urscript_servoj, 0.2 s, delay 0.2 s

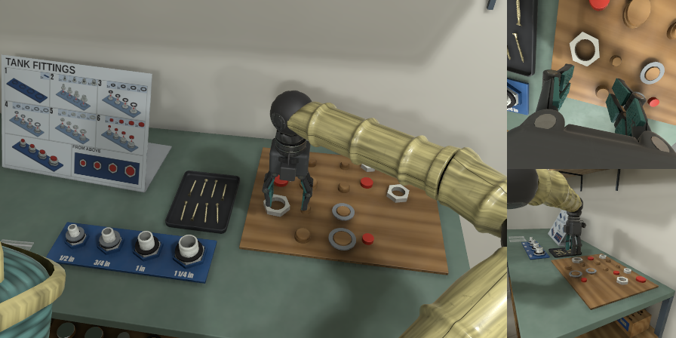R joints 120 47 64 106 -71 -82 53, 721 -224 97, 0 1 -100, -1 -100 -1, 68. Torso joints 510. Base. Camera -39 -262 869, 73 11 -67, 14 -99 -1
servoj([2.0986, 0.8276, 1.1162, 1.8497, -1.2455, -1.4275, 0.9279])
rq_move(101)
set_torso([0.510])
set_base([0.000, 0.000, 0.0000])

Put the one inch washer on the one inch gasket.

servoj([2.0723, 0.9213, 1.0756, 1.7657, -1.2987, -1.4348, 0.7619])
